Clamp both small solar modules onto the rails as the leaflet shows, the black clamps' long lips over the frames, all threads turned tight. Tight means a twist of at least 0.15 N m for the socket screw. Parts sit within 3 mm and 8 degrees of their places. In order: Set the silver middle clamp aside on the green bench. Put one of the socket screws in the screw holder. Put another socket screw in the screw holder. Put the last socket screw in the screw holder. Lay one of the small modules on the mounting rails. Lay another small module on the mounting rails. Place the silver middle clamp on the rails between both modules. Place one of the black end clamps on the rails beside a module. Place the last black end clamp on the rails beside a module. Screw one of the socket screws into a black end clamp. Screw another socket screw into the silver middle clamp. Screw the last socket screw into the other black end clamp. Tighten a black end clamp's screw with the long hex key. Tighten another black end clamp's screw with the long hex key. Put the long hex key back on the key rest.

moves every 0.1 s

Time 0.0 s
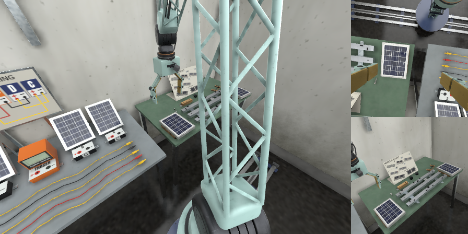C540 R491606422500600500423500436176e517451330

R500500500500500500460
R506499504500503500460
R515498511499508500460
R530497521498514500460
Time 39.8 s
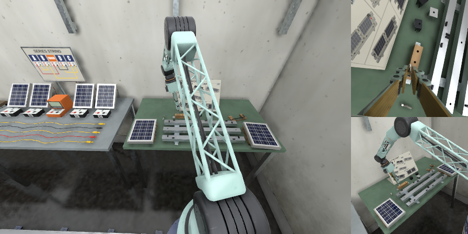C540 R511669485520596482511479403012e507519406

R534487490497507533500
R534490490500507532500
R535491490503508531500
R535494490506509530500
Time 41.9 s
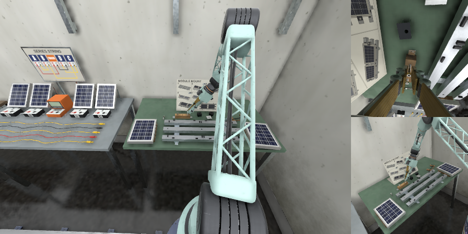C540 R536674478445584502497500400012e565513402

hold
R500501500
R500500499
hold
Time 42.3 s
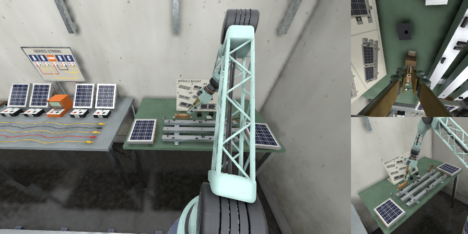C540 R536675478446584502497500400012e565513402

hold
R500501500
R500502500
R500505500
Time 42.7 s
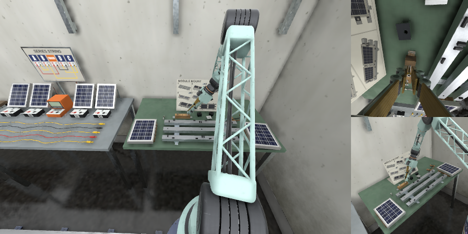C540 R535676477446584502497500400012e565513403

R500507500
R500507501
R500504500500500500512
R500502500
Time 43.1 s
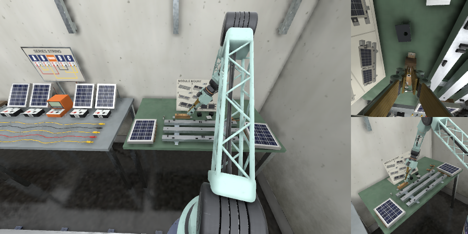C540 R536678478445584502497500400012e565515404

hold
hold
hold
R502496500
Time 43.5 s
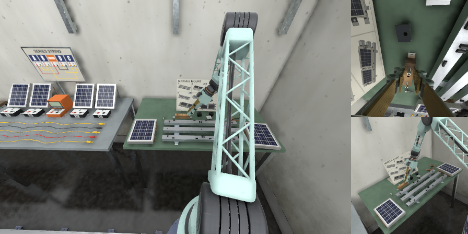C540 R535678478445584502497500400024e565515404

R505488500
R505475500501500500500
R501463501502499500500
R489458504500500500500
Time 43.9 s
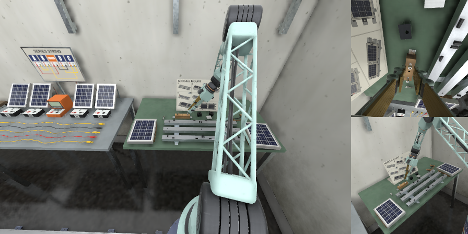C540 R537671478445584503497501400024e565509399

R475459509496503500500
R467469510488508500500
R469481508481513501500
R473490507476517501500
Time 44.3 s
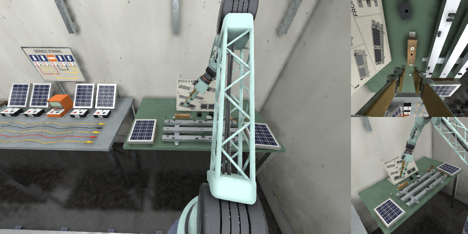C540 R526655481446584497486487402024e557504398

R475496506474518500500
R475497506474518497500
R476500506474518495500
R476501506474518493500
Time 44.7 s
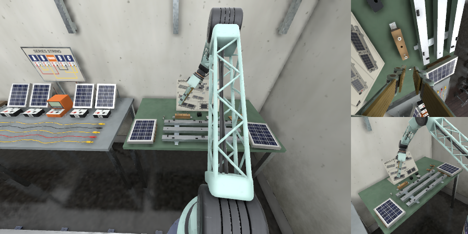C540 R515653484447583480460455420024e550514405

R478504505475518490500
R477505505475518488500
R476505504476518485500
R476508505477519483500
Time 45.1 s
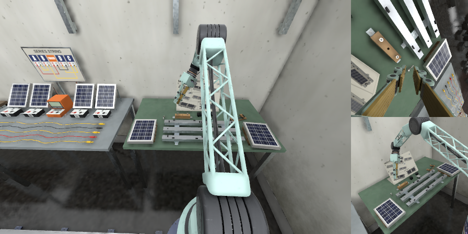C540 R506654486455581463433442454024e540527414

R476509504478519480500
R477510504479519478500
R475512504481518477500
R475514503483518476500
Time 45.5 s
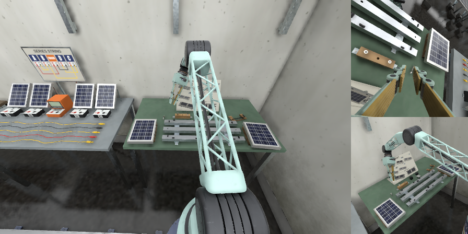C540 R496657488469580450409460492024e528544421

R474518502485518474500
R473522501487518474500
R470531499490512480500
R468543496494505488500
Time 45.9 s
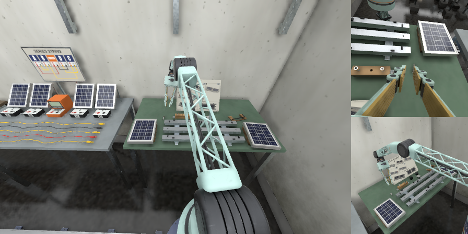C540 R485665489484579441402495519024e513566426

R475545493496500495500
R486536492497499499500
R496521495498500501500
R499508498
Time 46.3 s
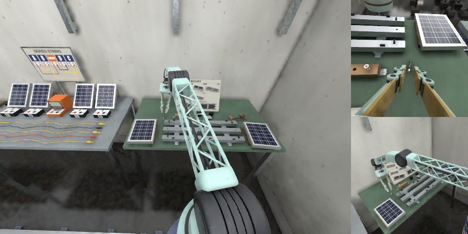C540 R478680486489577437402501519024e507582428

hold
hold
R500508495500503500500
R501514490500506500500
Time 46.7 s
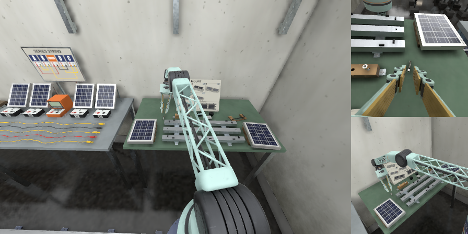C540 R477682485487576437402500521024e508580428

R500516488
R498513489501502500500
R497509492
R499504496
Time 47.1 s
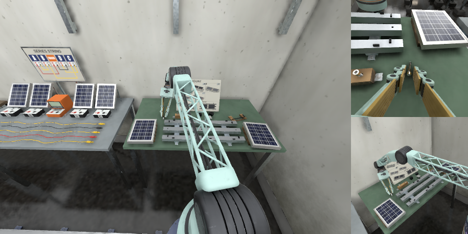C540 R477687480484576437403500525024e508575427

R500503499
R500503500500500500497
R500503500500500500496
R500503500500500500508
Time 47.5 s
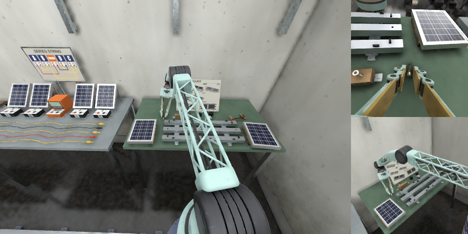C540 R477687480484576437403500525021e508574427

hold
R500503499500500500490
R500503499500500500490
R500503499500500500490
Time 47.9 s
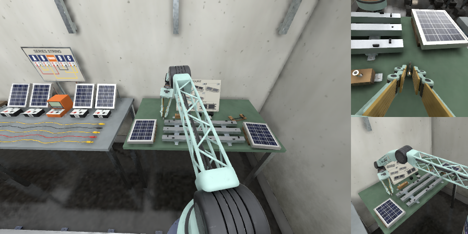C540 R477687480484576438403500525021e508574427

R500503499500500500490
R500502500500500500496
hold
R500502500500500500495
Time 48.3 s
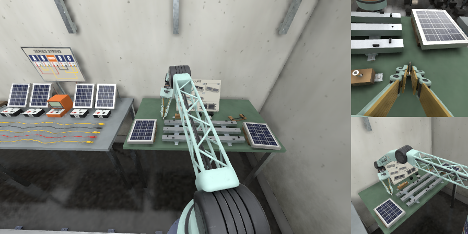C540 R477687480484577438403500525012e508574427

R500502499500500500504
hold
hold
hold
hold
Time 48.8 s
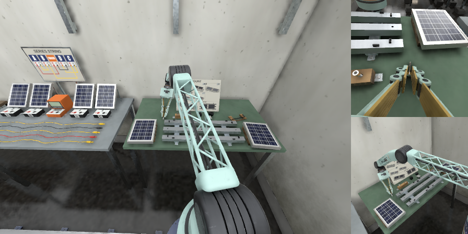C540 R477687480484577438403500525012e508573427

R500493500501500497500
R501484500502500493500
R503477499506501483500
R506476499510501473500
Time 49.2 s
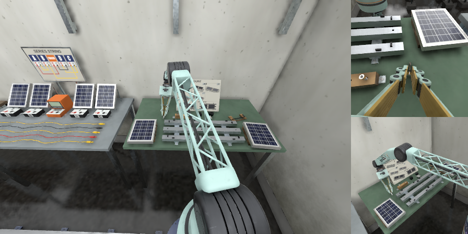C540 R478682480491580440404509527012e505565424

R509477498513500468500
R513480499515500466500
R515482499518499466500
R516483499520498467500
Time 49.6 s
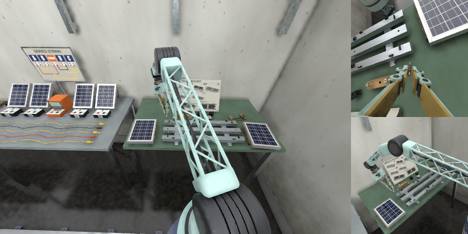C540 R482675479523586454415540534012e490546415

R518483498522496469500
R520485497523494471500
R521485497525492473500
R522485497527490476500
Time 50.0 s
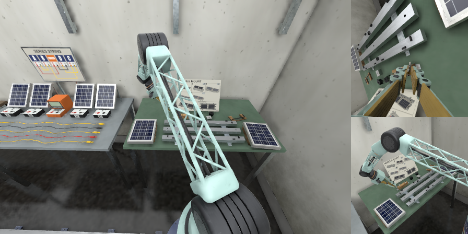C540 R492668478563577487437560549012e476531403

R522487497526487482500
R522489497524485487500
R522491497522486493500
R521493497519487500500
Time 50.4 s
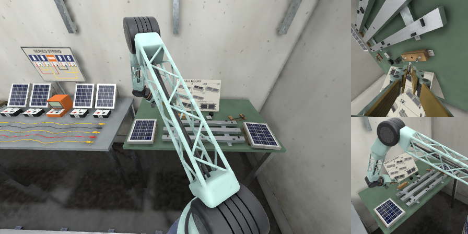C540 R502663477575560526437553558012e471517392

R521495497517487505500
R521498496514489509500
R520501496511491513500
R519504496509493515500
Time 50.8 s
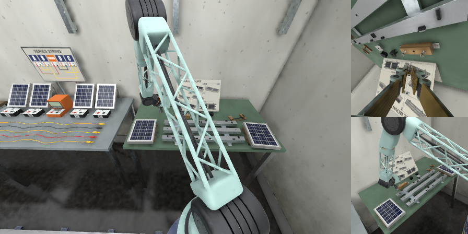C540 R510662475562559552423532555012e479505387

R517508497507494518500
R514516497504496520500
R512520497502497520500
R507520498501498514500
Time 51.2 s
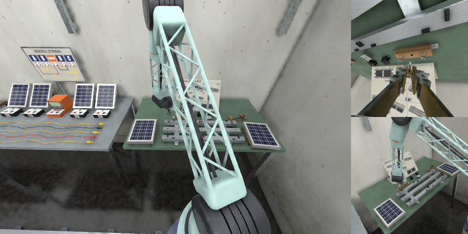C540 R516668474541568561415506552012e493498388

R502516499500499507500
R500510501
hold
hold
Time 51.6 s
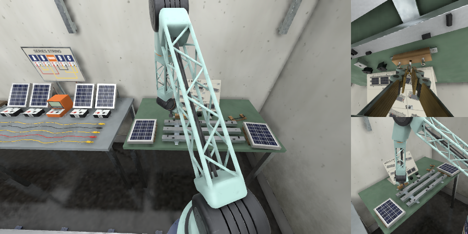C540 R517673474537570561414500551012e496500390

hold
hold
R500501500
R500502500
R500503499
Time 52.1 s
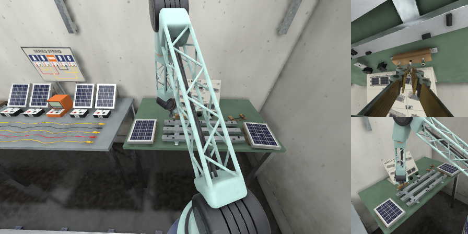C540 R517673474537570561414500551012e496500390

R499504499
R499505500
R500505500
R500504500
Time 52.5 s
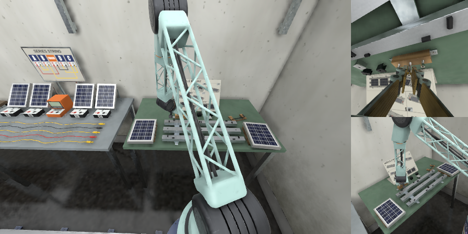C540 R517675474537570561414500551012e496502391

R500503500
hold
hold
hold
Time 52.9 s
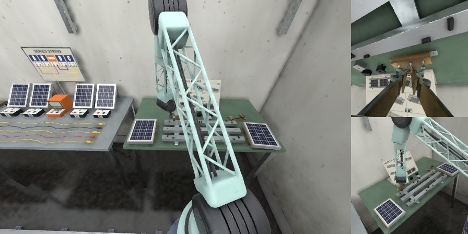C540 R517676474537570561414500551012e496502392

R500503500
R500506500
R500507500
R500506500500500500510
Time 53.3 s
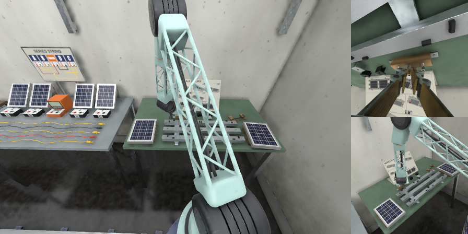C540 R517678474537570561414500551012e495504393

R500504500500500500507
hold
hold
R500499499
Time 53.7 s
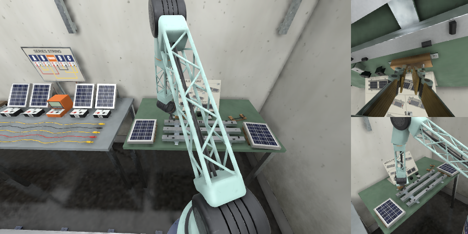C540 R517679474537570561414500551019e495505394

R499495498
R498488496
R496479493500499500500
R494471491500499498523
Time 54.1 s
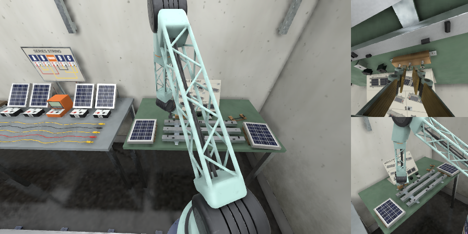C540 R516672471536570561414500550019e495501390

R490465485500496494500
R484465477500493490500
R476471466498490486500
R469479458497488483500
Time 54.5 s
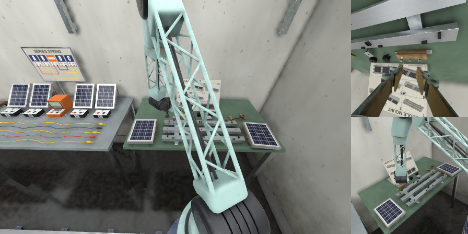C540 R508659460538566565409514539042e489490379

R465487453496486481500
R464493451495486481500
R464499450494486481500
R463502450494485480500
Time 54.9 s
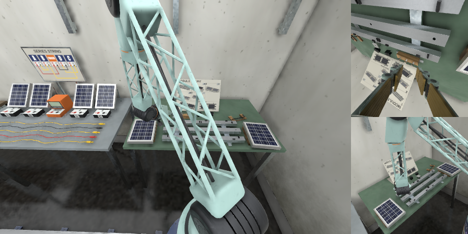C540 R492656439540560570410541517042e471488367

R462504450494484479500
R463506451495484479500
R463508451495484479500
R464511453495484479500
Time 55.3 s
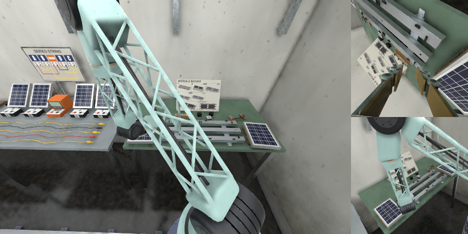C540 R477658419539553576425566493042e448494356

R465513454496483478500
R465514454497483478500
R465517455498483477500
R466519458498483477500
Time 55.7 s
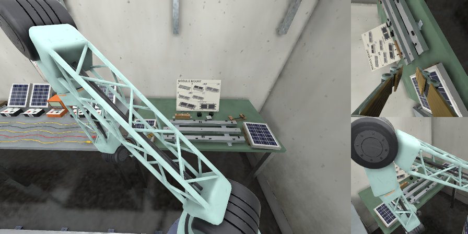C540 R462664400534544583454585474042e422508340

R467523462499484476500
R469527464501485476500
R472532471502486478500
R481535486502490482500
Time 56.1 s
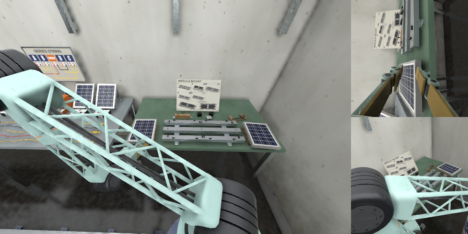C540 R450676387528532591491595470042e398532323

R490532499501495487500
R496522505500498494500
R499509504
R501503503
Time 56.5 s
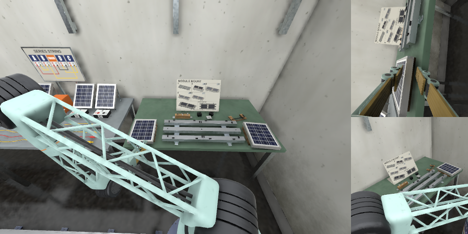C540 R448683388528528592500596471042e391547322

hold
hold
R499500503
R499501507500500500500
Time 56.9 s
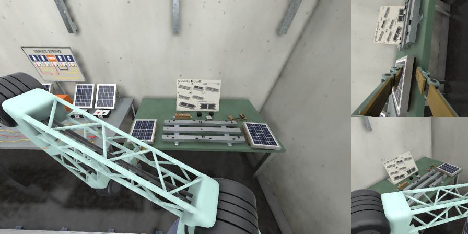C540 R448684389528529592500595470042e392547324

R500501512
R500501515
R500500517
R500500517
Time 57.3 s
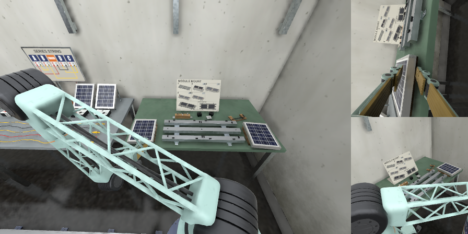C540 R448684395528529592500595470042e395546330

R500500514
R500501509
hold
hold
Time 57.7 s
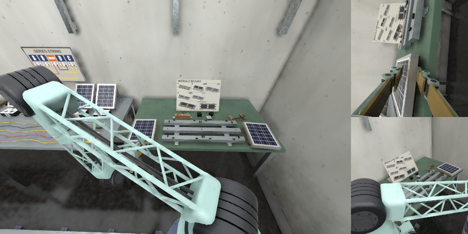C540 R448684398528529592500595470042e397545334

hold
R500500500500500500460
R500500500500500500460
R500500500500500500460
